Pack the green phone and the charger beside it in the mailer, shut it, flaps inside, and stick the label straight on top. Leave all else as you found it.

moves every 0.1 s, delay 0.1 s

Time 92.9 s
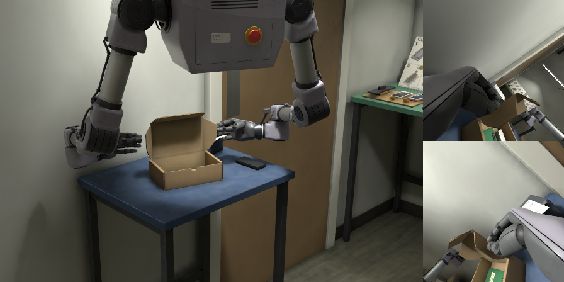C519 R504667755417499444444503583000t514541624i521551625m505550625r489551622l471552610e575629693 L436667728598499518517496402000t514458623i521448626m505450625r489449622l471448609e423631630

R482500505500496500500t501492501i501510501m500509501r499510500l498510500 L507499502501496500500t500510501i501491500m500492500r499490500l498490500
R483500502501497500500t501490500i501513501m500511500r499511500 L509500503501497500500t500511501i501488500m500489500r499489500l498493500
R485500497501498500500i501508500 L512500505500498500500i501491500l499495500
R485500493t500496500l499504500 L515500506l499496500
R486501491 L516500506t500501500
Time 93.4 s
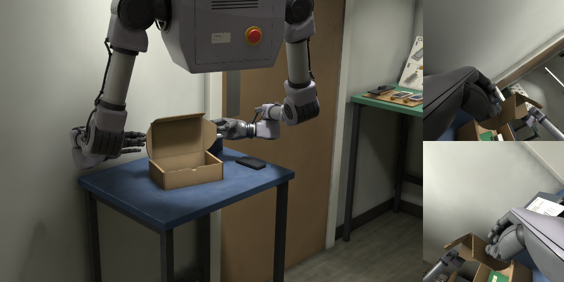C519 R496667756420499439439502579014t515533624i522563626m505561625r488562622l469561610e567630697 L440667729597499523523497403016t515469624i522437626m505439625r488438622l469439609e427632627

R485500489t500498501 L517500504t501500500i500501499m500499500
R485499489 L518500504t500500501i500501500
R483499488 L520500506
R481500489 L521500508
R484500491 L518499507t500498500
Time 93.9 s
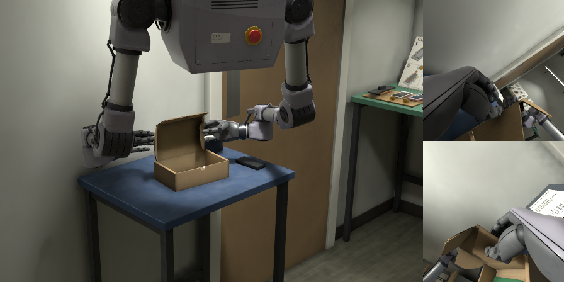C519 R490667752421499439439503579018t515530625i522563625m505563625r488563622l468564610e564632692 L447667731597499523523497403019t515471625i522437625m505437625r488437622l468436609e434633629

R491500495t500502500 L511499504
R497500499 L505500502
Rt500502499
Rt500503499
L500500500t500500499
